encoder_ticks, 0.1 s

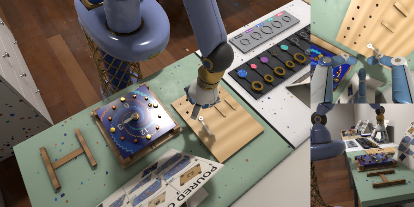R joints 2 36 6 104 -5 41 4, 523 19 108, 0 0 -100, 100 4 0, 27, tips 0 -22 132, 19 11 132, -19 11 132. Torso joints 587. Base. Camera 721 -294 715, -41 29 -86, 55 83 1
2074,2453,2115,3227,1990,2518,2093,27,0,-22,132,19,11,132,-19,11,132,587,0,0,2048

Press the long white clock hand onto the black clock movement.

2028,2529,2095,3189,2002,2473,2174,28,0,-22,132,19,10,133,-19,11,132,587,0,0,2048
